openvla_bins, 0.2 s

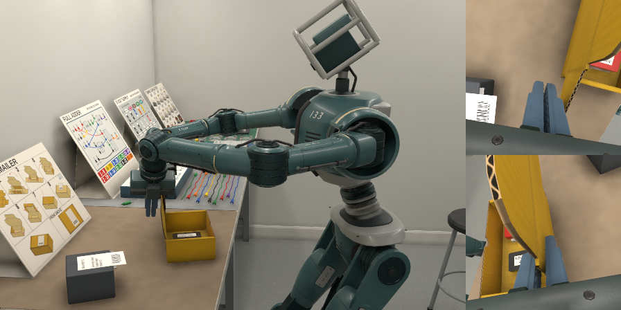R -214 116 1569, 20 80 -56, -98 13 -16, 7. L -216 148 1366, -14 81 57, 98 1 22, 3. Base. Camera 656, 0 -97 -25

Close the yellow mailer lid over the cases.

128 128 128 128 128 128 0 128 130 129 129 128 129 15 128 128 128
